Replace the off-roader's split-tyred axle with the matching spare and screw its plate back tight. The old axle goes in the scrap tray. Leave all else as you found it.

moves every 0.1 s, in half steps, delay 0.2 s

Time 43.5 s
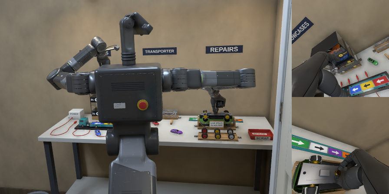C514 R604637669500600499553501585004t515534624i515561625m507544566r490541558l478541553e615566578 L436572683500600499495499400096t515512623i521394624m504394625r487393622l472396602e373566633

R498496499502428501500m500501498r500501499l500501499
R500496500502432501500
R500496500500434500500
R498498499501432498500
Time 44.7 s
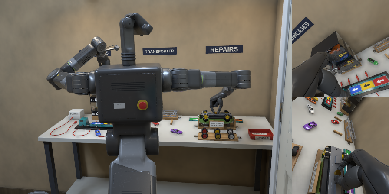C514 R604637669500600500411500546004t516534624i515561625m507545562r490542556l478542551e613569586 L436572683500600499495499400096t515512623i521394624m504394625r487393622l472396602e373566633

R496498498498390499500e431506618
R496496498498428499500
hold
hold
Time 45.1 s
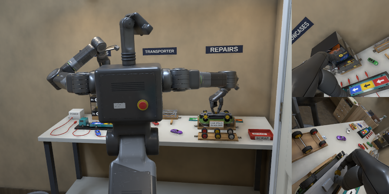C514 R604637669499600500404499473005t516533624i516561625m507545562r490543556l478542551e602573608 L435572683500600499495499400096t515512623i521394624m504394625r487393622l472396602e373566633

hold
Rt500511497
R498496499500502500500t500505499i501495499
R498496499500508500500t501500500i500501500
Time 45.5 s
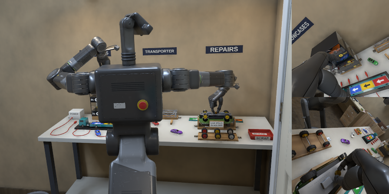C514 R604637669500600500406500467004t515534624i515561625m507545562r490543555l478542551e599572612 L436572683500600499495499400096t515512623i521394624m504394625r487393622l472396602e373566633

R498488499501522498500t501499500
R498480499501540498500t500498500i500501500
R499480497500572500500t500498500i500502500
R500490496500600500500t500497500i500503500
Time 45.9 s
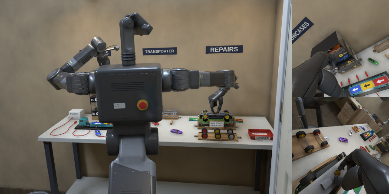C514 R604636669500600500403500476007t515532624i516563625m507545562r490543555l478542551e600572610 L435572683500600499495499400096t515512623i521394624m504394625r487393622l472396602e373566633

R500496496500618500500t500496500m500499505r500498504l501498503e556480378
R497496496502620501500m500499506r500499503l501497505
R496496498502612501500i499501500m500500506r500498507l501498506
R496498498502600501500m500500503r500499504
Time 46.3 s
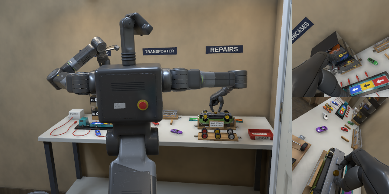C514 R604635669501600499409501542012t515528624i516566625m507544565r490542558l478541552e610570592 L436572683500600499495499400096t515512623i521394624m504394625r487393622l472396602e373566633

R496498498502590501500m500500502l500500504
R496498498502580501500m500500502r500500502l500500502
R496498498502572501500r500500502l500500502
R498496499500568500500m499500502r500500502
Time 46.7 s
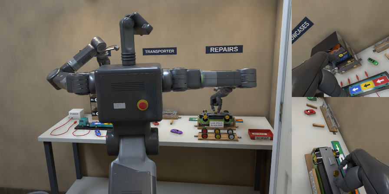C514 R604635669500600499455501589013t515527624i515567625m507544569r490540563l478539558e615566575 L435572683500600499495499400096t515512623i521394624m504394625r487393622l472396602e373566633

R498496499500568500500m499500502r500500502
R498496499500570500500m500500502
R498498499500570500500m500500502
R500498500500576500500m500500502
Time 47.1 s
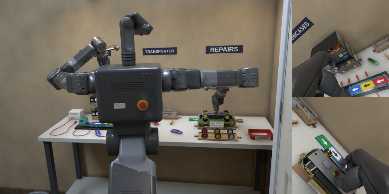C514 R603635669500600499506501600013t515527624i515567625m506544572r490540565l478539559e616564570 L436572683500600499495499400096t515512623i521394624m504394625r487393622l472396602e373566633

R499498502500588500500
R497496501501600498500m500500501e492510554
R497496501501612498500m500500501
R499496502501618498500e477514591
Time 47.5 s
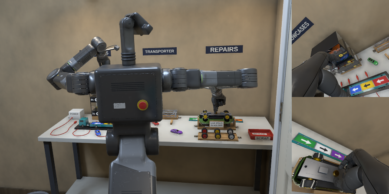C514 R604635668499600499559501580013t515527624i515567625m506544574r490540566l478539559e615566576 L436572683500600499495499400096t515512623i521394624m504394625r487393622l472396602e373566633

R499498502500624500500
R498498499498624499500
R497500496497624501500e456522598
R497498496497620501500
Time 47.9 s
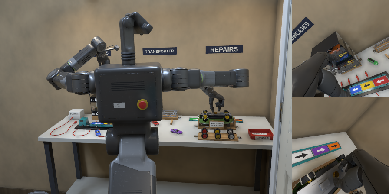C514 R604634669499600501597500522013t515527624i515567625m506543574r490540566l478539559e611568589 L435572683500600499495499400096t515512623i521394624m504394625r487393622l472396602e373566633

R496498498498598499500
R496502498498566499500
R497508496498548499500
R499512497499540502500e481506526
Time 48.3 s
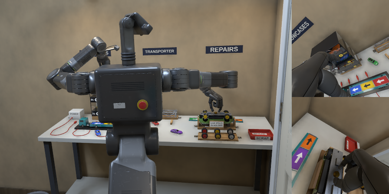C514 R604635669500600500585500448013t515527624i515567625m506543574r490540566l478539559e602573608 L435572683500600499495499400096t515512623i521394624m504394625r487393622l472396602e373566633

R497510496499526502500
R498502499500512500500
hold
hold
